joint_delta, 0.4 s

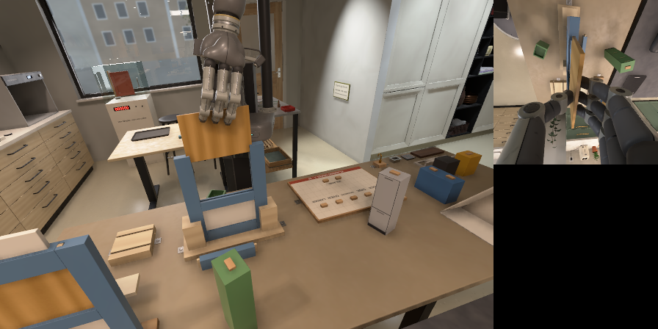R joints -9 1 10 104 -40 78 -22, 537 85 414, 23 -21 -95, 89 43 12, 0, tips 0 -14 175, 30 9 178, 0 9 177, -30 9 178. Torso joints 884. Base. Camera 1051 260 554, -86 -19 -47, -16 98 -9

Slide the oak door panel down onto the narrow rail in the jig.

R499518501556514414559499t500520491i500488495m500490495r500489496 B500500500
